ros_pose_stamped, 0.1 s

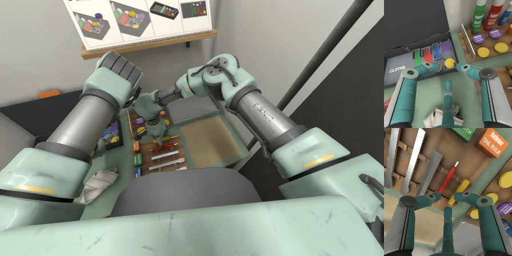R 453 124 894, 0 -1 -100, 98 20 0, 30, tips 0 -24 144, 19 11 144, -19 11 144. L 430 369 960, 74 20 -65, 42 -89 20, 39, tips 0 28 147, 24 -14 146, -24 -14 146. Base. Head -5 55. Camera 99 -5 1478, 57 -5 -82, -9 -100 0
right_pose: {position: {x: 0.4531, y: 0.1240, z: 0.8936}, orientation: {x: 0.632, y: 0.775, z: -0.003, w: 0.001}}
right_gripper: {position: 0.0296}
right_thumb: {thumb_x: 0.0000, thumb_y: -0.0243, thumb_z: 0.1444}
right_index: {index_x: 0.0191, index_y: 0.0110, index_z: 0.1436}
right_middle: {middle_x: -0.0191, middle_y: 0.0110, middle_z: 0.1436}
left_pose: {position: {x: 0.4303, y: 0.3690, z: 0.9604}, orientation: {x: -0.875, y: -0.239, z: -0.421, w: 0.002}}
left_gripper: {position: 0.0395}
left_thumb: {thumb_x: 0.0000, thumb_y: 0.0278, thumb_z: 0.1468}
left_index: {index_x: 0.0238, index_y: -0.0137, index_z: 0.1464}
left_middle: {middle_x: -0.0243, middle_y: -0.0137, middle_z: 0.1464}
base: {forward: 0.0000, left: 0.0000, turn_left: 0.000}
head: {pan: -0.087, tilt: 0.959}

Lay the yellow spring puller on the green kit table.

right_pose: {position: {x: 0.4758, y: 0.1293, z: 0.8791}, orientation: {x: 0.632, y: 0.775, z: -0.001, w: 0.002}}
right_gripper: {position: 0.0320}
right_thumb: {thumb_x: 0.0000, thumb_y: -0.0303, thumb_z: 0.1464}
right_index: {index_x: 0.0261, index_y: 0.0150, index_z: 0.1466}
right_middle: {middle_x: -0.0261, middle_y: 0.0150, middle_z: 0.1466}
left_pose: {position: {x: 0.4301, y: 0.3690, z: 0.9603}, orientation: {x: -0.875, y: -0.239, z: -0.421, w: 0.002}}
left_thumb: {thumb_x: 0.0000, thumb_y: 0.0277, thumb_z: 0.1468}
left_index: {index_x: 0.0242, index_y: -0.0138, index_z: 0.1465}
left_middle: {middle_x: -0.0238, middle_y: -0.0140, middle_z: 0.1465}
base: {forward: -0.0001, left: 0.0000, turn_left: 0.000}
